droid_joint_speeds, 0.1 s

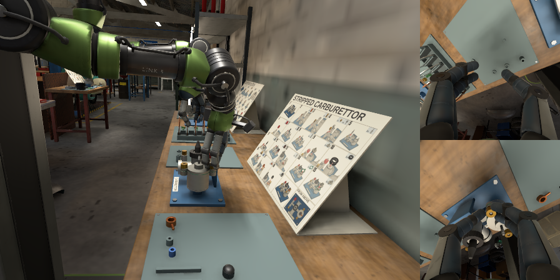R joints -16 0 86 33 -65 126, 451 -54 98, -10 0 -99, -45 -89 5, 12, tips 0 -16 144, 12 10 145, -12 15 147. L joints 5 -9 104 20 -113 51, 397 238 145, 15 18 -97, -62 -75 -24, 40, tips 0 29 146, 12 -28 146, -12 -28 146. Torso joints 826. Base. Camera 388 -641 331, 8 96 -28, 100 -7 6

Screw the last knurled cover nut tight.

[0.11, 0.11, -0.13, 0.40, -0.57, -1.00, 0.90, 0.000, 0.015, 0.001, 0.000, 0.012, -0.001, 0.000, 0.000, 0.000, 0.00, 0.00, 0.00, 0.00, 0.00, 0.00, 0.68, 0.000, 0.000, 0.000, 0.000, 0.000, 0.000, 0.000, 0.000, 0.000, 0.000, 0.000, 0.000, 0.00]
